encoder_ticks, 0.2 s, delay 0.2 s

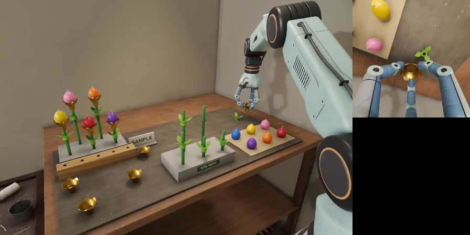R joints 55 47 59 8 68 -29, 361 -525 85, 0 0 -100, 88 -48 0, 32, tips 0 -25 146, 20 12 146, -20 12 146. Torso joints 239. Base. Camera 31 407 452, 57 -71 -41, -79 -62 -2
2669,2582,2723,2140,2825,1720,32,0,-25,146,20,12,146,-20,12,146,239,0,0,2048

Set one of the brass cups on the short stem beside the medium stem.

2621,2409,2947,2135,2772,1743,17,0,-18,144,12,7,142,-11,7,142,239,0,0,2048
